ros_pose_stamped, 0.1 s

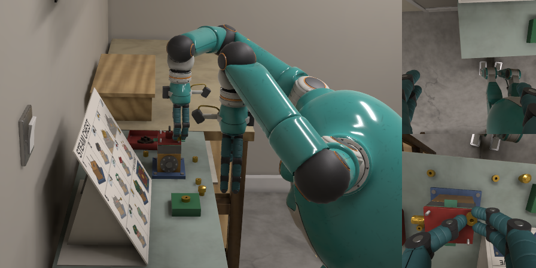R 450 -129 123, -1 3 -100, -23 97 3, 6, tips 0 -11 145, 12 11 146, -12 12 146. L 316 310 220, 0 -1 -100, 0 -100 1, 126, tips 0 75 145, 12 -74 147, -12 -74 147. Camera 350 1574 792, 2 -93 -36, -100 -4 4
right_pose: {position: {x: 0.4500, y: -0.1291, z: 0.1232}, orientation: {x: 0.118, y: -0.993, z: -0.016, w: 0.003}}
right_gripper: {position: 0.0055}
right_thumb: {thumb_x: 0.0000, thumb_y: -0.0112, thumb_z: 0.1450}
right_index: {index_x: 0.0115, index_y: 0.0113, index_z: 0.1462}
right_middle: {middle_x: -0.0115, middle_y: 0.0117, middle_z: 0.1462}
left_pose: {position: {x: 0.3159, y: 0.3095, z: 0.2200}, orientation: {x: 1.000, y: 0.000, z: 0.001, w: 0.003}}
left_gripper: {position: 0.1261}
left_thumb: {thumb_x: 0.0000, thumb_y: 0.0751, thumb_z: 0.1454}
left_index: {index_x: 0.0115, index_y: -0.0740, index_z: 0.1466}
left_middle: {middle_x: -0.0115, middle_y: -0.0740, middle_z: 0.1466}

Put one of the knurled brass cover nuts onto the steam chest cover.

right_pose: {position: {x: 0.4500, y: -0.1291, z: 0.1202}, orientation: {x: 0.100, y: -0.995, z: -0.016, w: 0.003}}
right_gripper: {position: 0.0000}
right_thumb: {thumb_x: 0.0000, thumb_y: -0.0037, thumb_z: 0.1420}
right_index: {index_x: 0.0115, index_y: 0.0057, index_z: 0.1440}
right_middle: {middle_x: -0.0115, middle_y: 0.0054, middle_z: 0.1441}
left_pose: {position: {x: 0.3159, y: 0.3095, z: 0.2199}, orientation: {x: 1.000, y: 0.000, z: 0.001, w: 0.003}}
